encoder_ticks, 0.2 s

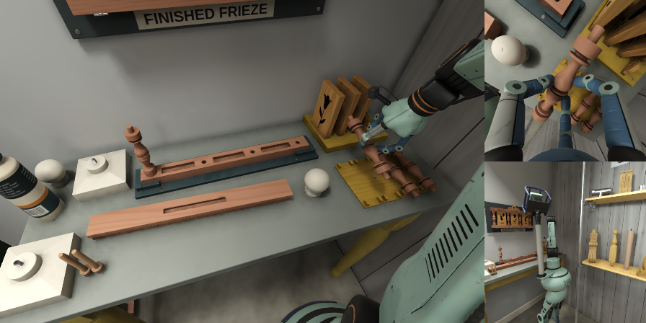R joints 46 10 108 27 54 23, 375 -275 127, 30 13 -94, 11 -99 -10, 34, tips 0 -26 146, 19 11 146, -22 14 146. Torso joints 312. Base. Head -17 49. Camera 44 188 560, 63 -19 -75, -29 -96 0
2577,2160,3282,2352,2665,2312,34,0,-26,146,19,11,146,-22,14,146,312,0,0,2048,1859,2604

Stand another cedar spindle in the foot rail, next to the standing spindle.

2553,2112,3343,2472,2647,2223,19,0,-15,142,9,2,141,-12,5,141,312,0,0,2048,1859,2604
